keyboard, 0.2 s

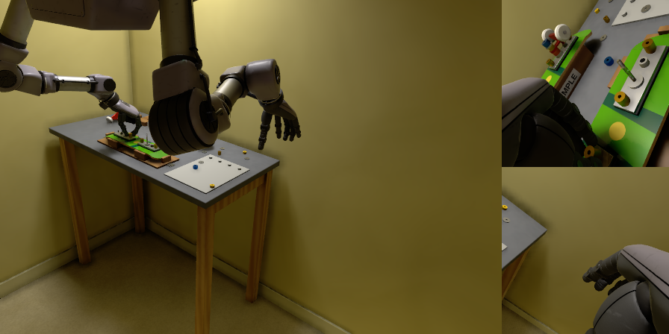R 91 343 916, 0 100 0, 57 0 82, 96, tips 15 -12 123, 26 105 124, 5 106 125, -16 106 122, -40 102 103. L -444 500 1297, -5 99 10, -90 0 -44, 10, tips 15 -34 125, 22 -60 125, 5 -58 126, -12 -41 58, -27 -39 53. Base. Camera 1348, 4 43 90, 100 -8 0

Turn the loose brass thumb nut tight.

L> q25 z4 thumb 0 1 0 index 0 -2 -1 middle 0 -2 0
